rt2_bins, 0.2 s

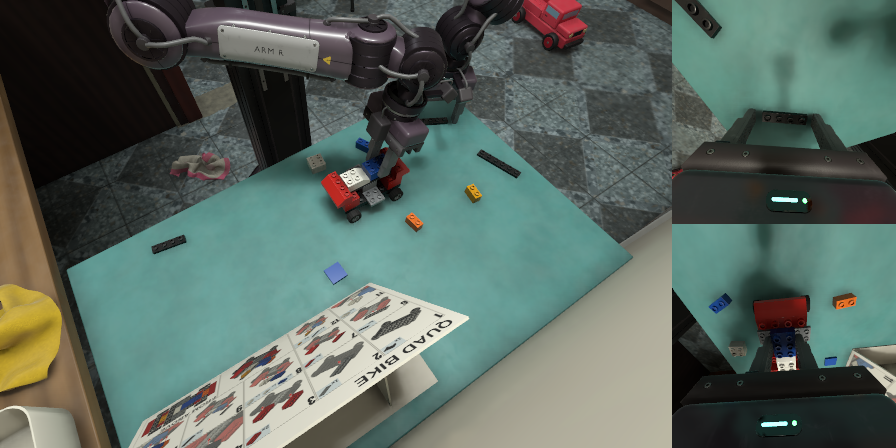R 327 26 87, -1 -26 -97, 100 -5 1, 31. L 253 244 13, 1 0 -100, -49 -87 0, 80. Base. Camera 651 -261 644, -41 24 -88, 54 84 -2

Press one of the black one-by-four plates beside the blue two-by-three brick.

0 128 127 121 128 128 128 207 128 128 128 128 128 128 69 128 128 128
